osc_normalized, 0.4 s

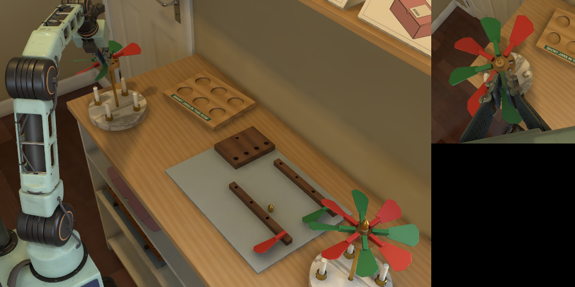R 415 455 1098, 31 35 -89, 79 -61 3, 9. Base. Camera -91 -937 2019, 41 62 -67, 83 -56 -2

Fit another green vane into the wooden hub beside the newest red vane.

[-0.014, 0.008, 0.000, 0.005, -0.009, -0.155, 1.00, 0.000, 0.000, 0.000]
